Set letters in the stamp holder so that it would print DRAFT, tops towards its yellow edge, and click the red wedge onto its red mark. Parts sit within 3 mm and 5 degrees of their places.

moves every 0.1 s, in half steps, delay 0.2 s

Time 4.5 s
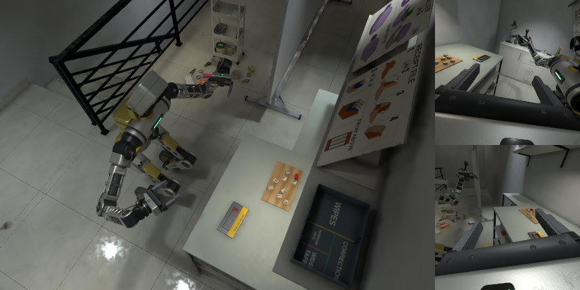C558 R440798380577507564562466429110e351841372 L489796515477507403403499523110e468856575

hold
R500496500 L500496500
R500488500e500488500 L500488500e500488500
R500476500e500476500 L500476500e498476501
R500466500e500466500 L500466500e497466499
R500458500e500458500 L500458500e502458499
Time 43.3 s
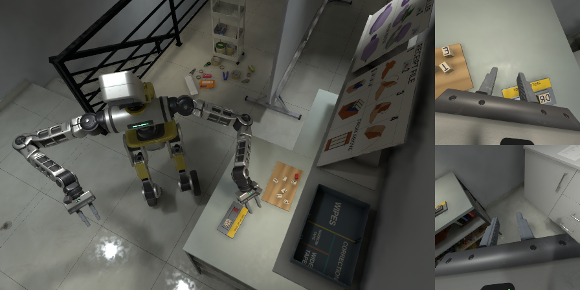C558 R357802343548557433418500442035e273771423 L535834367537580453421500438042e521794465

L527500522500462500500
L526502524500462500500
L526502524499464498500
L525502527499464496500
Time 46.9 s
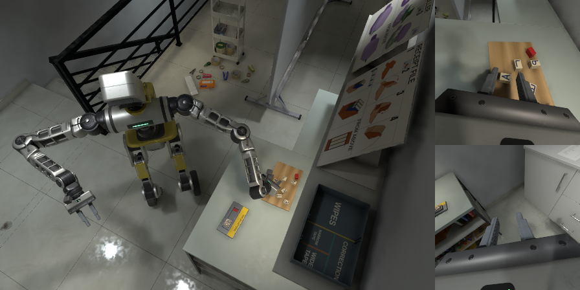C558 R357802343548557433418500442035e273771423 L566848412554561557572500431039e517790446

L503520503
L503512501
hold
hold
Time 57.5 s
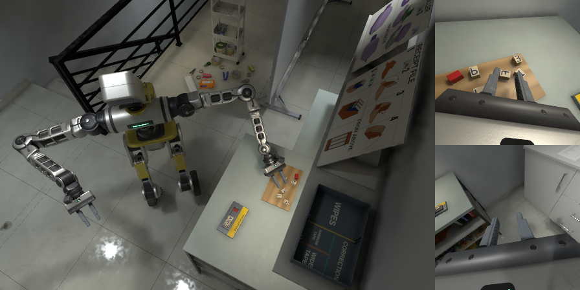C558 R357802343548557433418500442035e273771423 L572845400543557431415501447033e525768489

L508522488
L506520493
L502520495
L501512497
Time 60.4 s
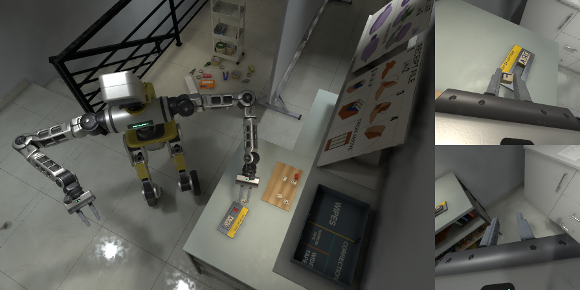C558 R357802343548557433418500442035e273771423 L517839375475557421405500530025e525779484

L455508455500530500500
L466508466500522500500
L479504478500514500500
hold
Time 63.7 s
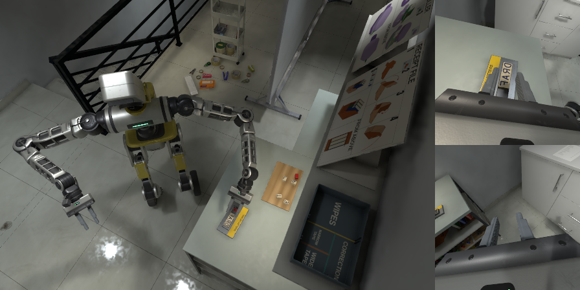C558 R355802335542557430414500448035e275772419 L504838362460557429413500549036e523790472

R469504396500536500500 L474410493500474500500
R469506401500538500500 L463414514501474502500
R467508408500538500500 L454422532501476502500
R468508416500538500500e546510446 L452434542500478500500
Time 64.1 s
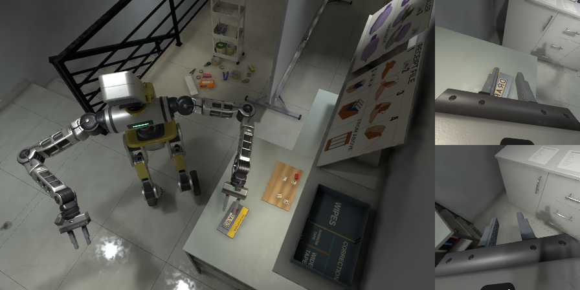C558 R349804314523558422404500472038e284777405 L499818360473557423406500533036e525781474

R467510425500538500500 L452442548500480500500
R468512433501538502503 L459454545501482502500
R469514441501540502500 L470468535501486502500
R470516449500540500500 L482482520
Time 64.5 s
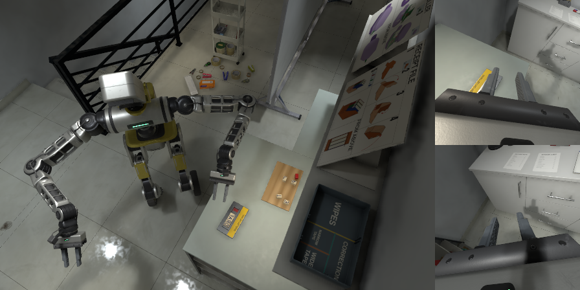C558 R342806297500559419400500500041e294780395 L489805370486557419402501518036e526775481

R470518456500538500500 L492492507
R469518465500538500500
R470520473500538500500 L500500500500500500500
R472522483500538500500
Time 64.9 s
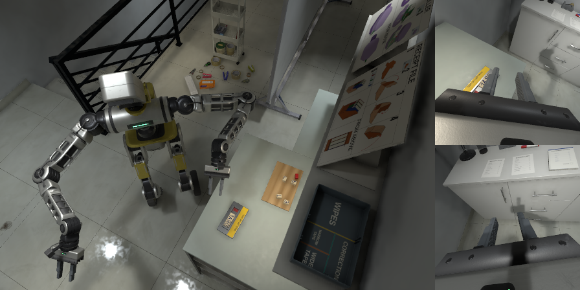C558 R335810287477560423404500529041e305782387 L486803373488558419401500515036e526774482

R475524490501538502500
R475526497501536502500e542498480
R474526505500536500500e534488483
R473528514500538500500e531482486
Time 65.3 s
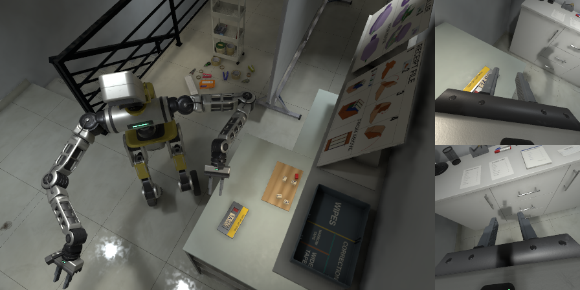C558 R330816284456560433416500554041e314783382 L487803373488558419401500515036e526774482

R476530520500538500500e533484485
R478532527502538499500e529488491
R477532536502536499500
R478534545500536500500
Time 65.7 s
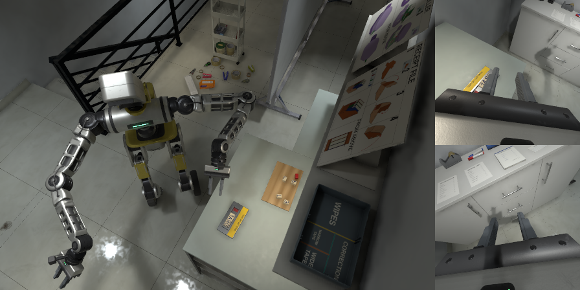C558 R324822289439560448435500576041e321780379 L487803373488558419401500515036e526774482

R479538553502538499500
R480538559501538497503
R482538565499536498500e494508502
R481538569500534500500e490504502
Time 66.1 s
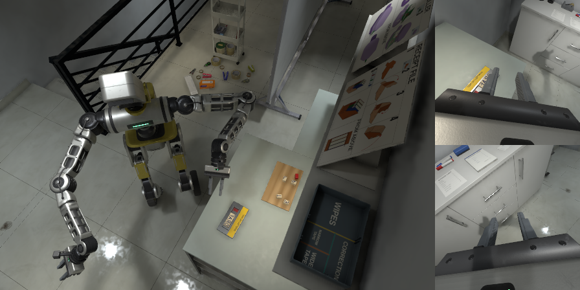C558 R320830300428561467459500591045e323783379 L487803373488558419401500515036e526773482

R484536570502532499500
R487534563502528499500e489508504
R491526550502522499500e491502504
R493514533500514500500
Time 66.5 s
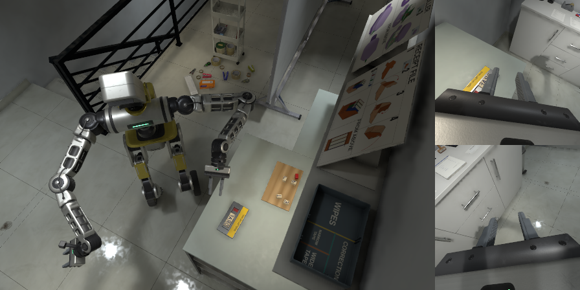C558 R316838314422561485481500598044e320785380 L486803373488558419401500515036e526774482

R497506514
hold
hold
B499500501
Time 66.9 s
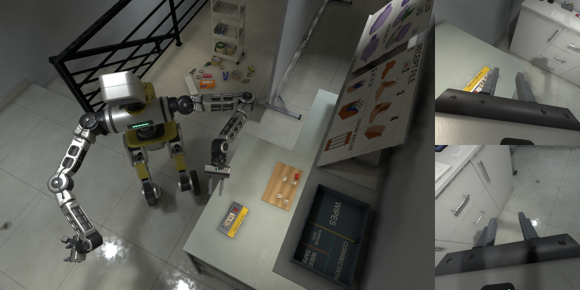C558 R315840319422561490487500599044e319785381 L487803373488558419401500515036e526774482

B495500507
B487500518
B477499531
R503498501 B467499543
R503498501 L501498504 B459498553
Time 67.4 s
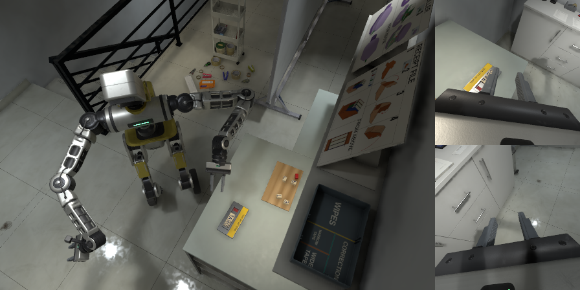C558 R322840320422561486482500598044e322785382 L490803383492558419400500510036e524774494

R503498501 L501500504 B453498562
L499500503500498500500 B449497569
R502500499 L499500503 B446496573
B445496575
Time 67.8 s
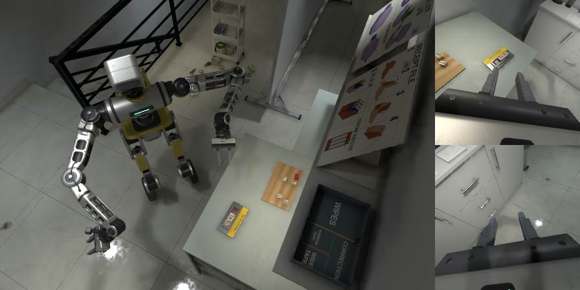C558 R346840328426561472465500594044e335785389 L499803421508558419400500491036e512773536

B445496574
B447496571
R498500501 B451497566
B456498559
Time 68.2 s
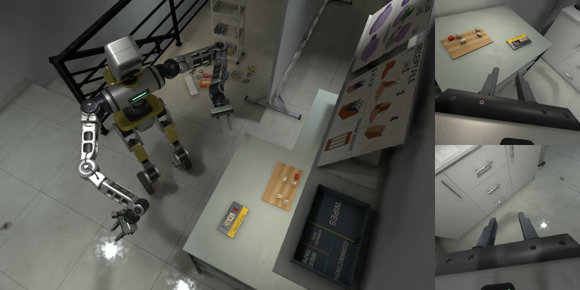C558 R372840344434561456445500583044e348785401 L500803469526557422405500469036e486773584

L501500497 B463498550
R499502498 B471498540
R499502496 L500500496 B480499528
R499502496 B489500515
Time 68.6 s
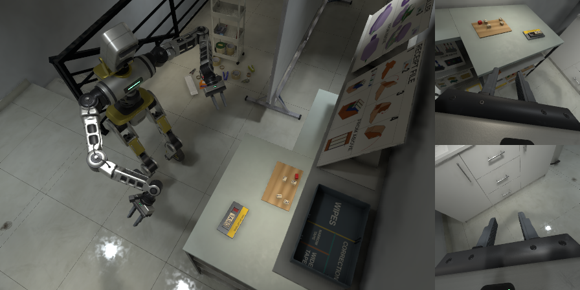C558 R387840358442561446432500573044e354785410 L494803502538557427411500454036e463773613

R497502499 L502502495500502500500 B499500507
B510500510
L501502497 B520501522
R506502500 L503502501 B528501536
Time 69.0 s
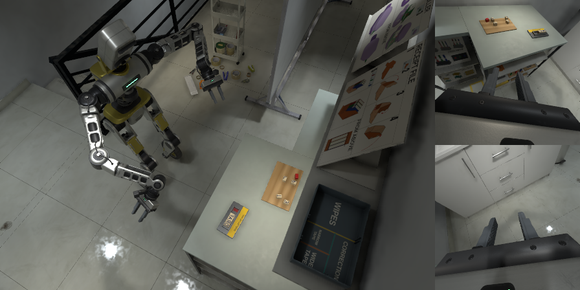C558 R392840359444561444429500571044e357785410 L494803507540557428413500451036e459774617

B536502547
B544502557
R502500499 L503502501 B551503564
R504500500 B555504570
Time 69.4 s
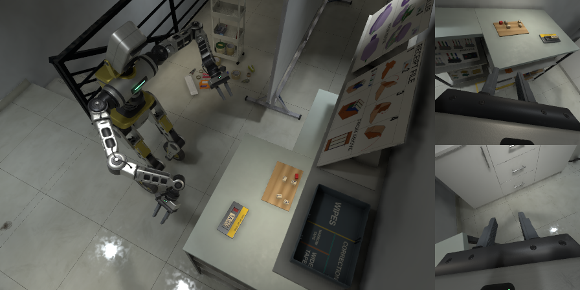C558 R428840357452562437420500560044e387785403 L509803517549557435420500440036e459773621

L501502502500498500500 B558504574
B560504576
B560504576
B558504574
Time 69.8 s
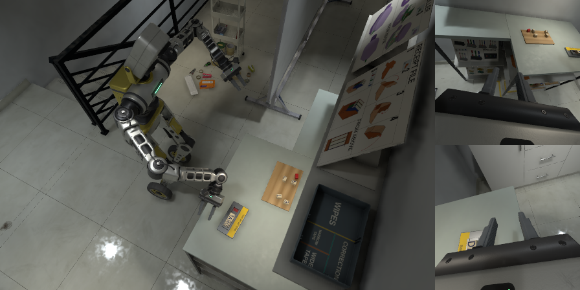C558 R487840362467561428409500541044e436785398 L530803537563557448436500423036e458773627

B554504569
B549503563
B543503555
B535502545
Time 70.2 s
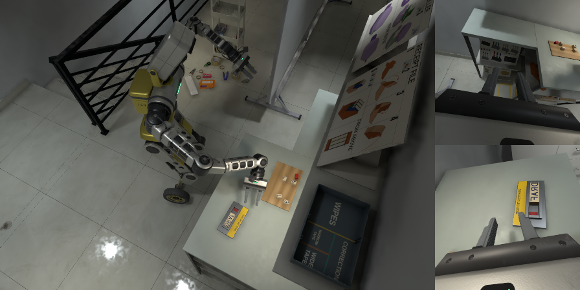C558 R540840380483561423402500521044e483785404 L545803560573557462454500411036e455773633

R497498499 L499498498 B527501534
B517500522
R497500497 B508500510
R497500497 L499498498500502500500
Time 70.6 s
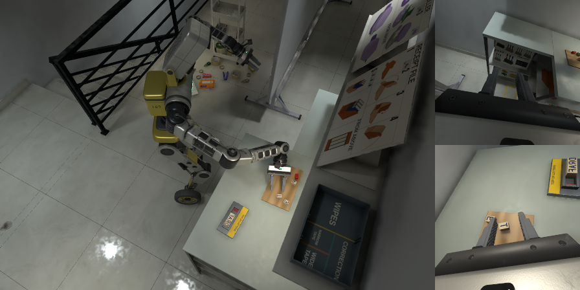C558 R566840394492561421401500510044e506785411 L551803572576557470464500407036e454774635

hold
hold
R500500500
hold
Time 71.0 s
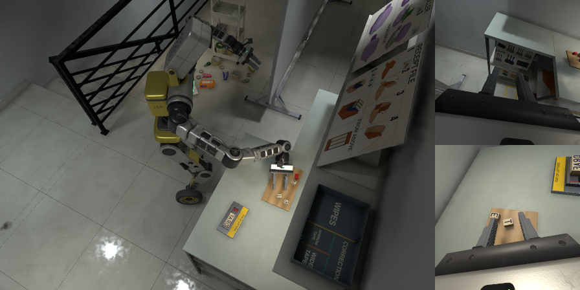C558 R566840394492561421400500510044e506785411 L551803573576557470463500407036e454774635

hold
R502514493500500500496
R504528483500500500494
R506536481
R504532483
R502526489500498500500
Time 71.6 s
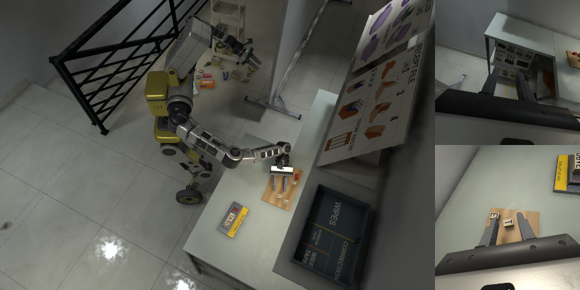C558 R567844391492561421401500510038e507787412 L551803573576557470463500407036e454774635

R502524493
R500522496
R500518496
R499510496
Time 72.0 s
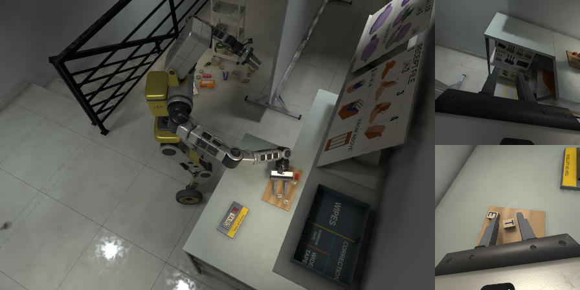C558 R567850389493561421400500509038e507790414 L551803573576557470463500407036e454774635

R499504498
hold
hold
R500500500500500500461
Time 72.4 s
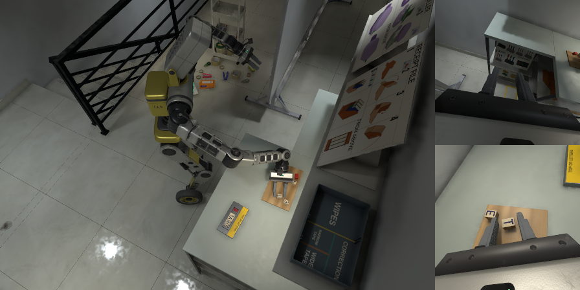C558 R567852388493561421400500509038e507791414 L551803573576557470463500407036e454774635

hold
hold
hold
R500496500
R500476500
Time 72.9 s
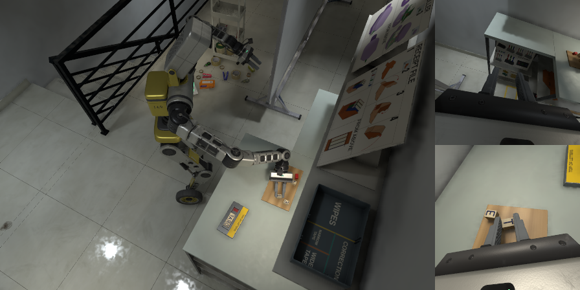C558 R567852388493561421400500509024e507791414 L551803573576557470463500407036e454774635

R501454497500498500500
R506448487504490500500
R510454475506480500500
R512470463509472501500
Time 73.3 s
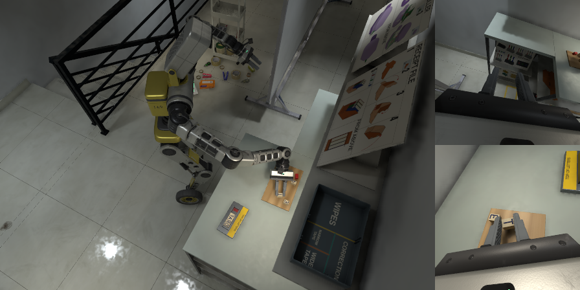C558 R568844387496562422400500506024e505786409 L551803573576557470463500407036e454774635

R514482458511468500500
R515486456513464499500
R515488456511464502500
R515490456512464504500
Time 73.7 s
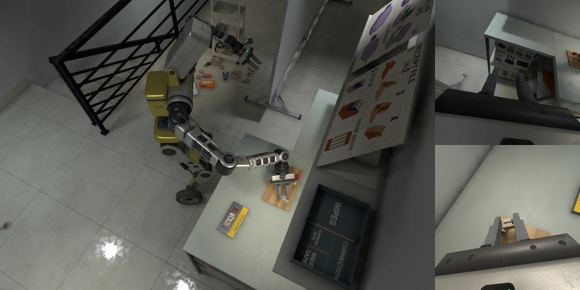C558 R571839379513568428402500482024e497781398 L551803573576557470463500407036e454774635

R516490458512464504500
R514488458512464504500
R512488459510462505500
R510488460508462505500
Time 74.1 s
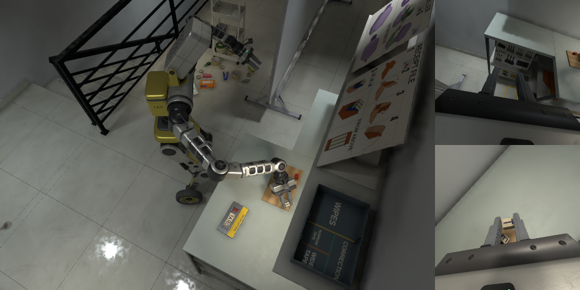C558 R574836369529575440410500456024e489778391 L551803573576557470463500407036e454774635

R508490460508464505500
R504490464508464503500
R495492470506462504500
R488494475504462505500
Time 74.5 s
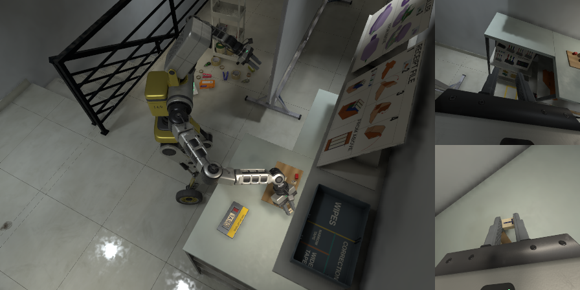C558 R576834361541580455426500433024e482776386 L551803573576557470463500407036e454774635

R483496479501462504500
R478498483501462502500
R475498486501462502500
R470498490500462500500
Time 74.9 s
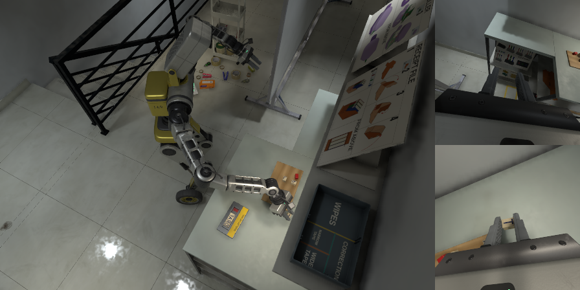C558 R572833356550581470448500415024e474775382 L551803573576557470463500407036e454774635

R466500494499462498500
R462502495499460498500
R461502498499460498500
R455504500501462497500
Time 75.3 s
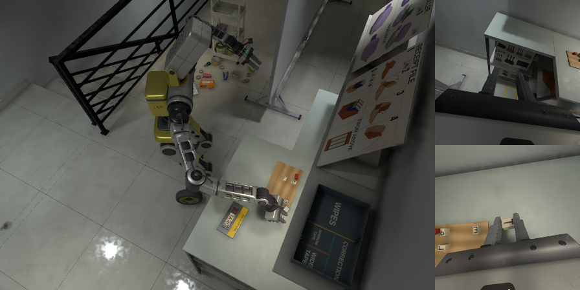C558 R565833354557581485475500403024e465774379 L551803573576557470463500407036e454774635

R452504503500462496500
R451504506500462494500
R450504508500462494500
R446506510500462494500
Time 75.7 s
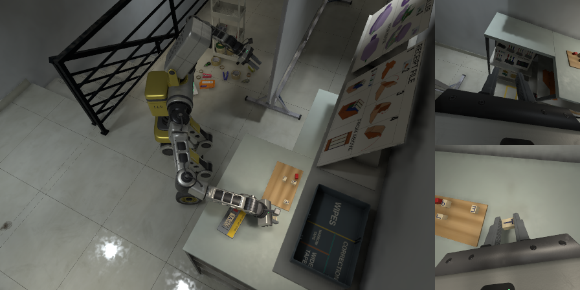C558 R555834355561579502503500400024e455773376 L551803573576557470463500407036e454774635

R442506511502460493500
R440506512503460492500
R439506515503462492500
R438508517503462492500
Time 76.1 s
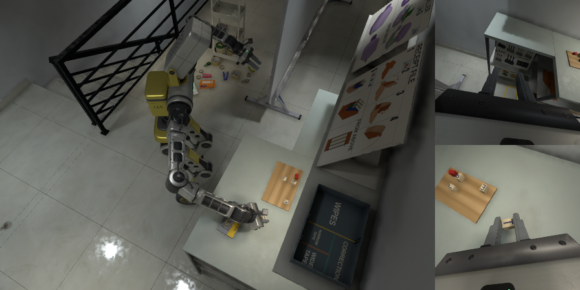C558 R542835357562575521531500405024e447770376 L551803573576557470463500407036e454774635

R436508518503462492500
R434508519505462492500
R431508520505462492500
R429508521507462491500e485502499
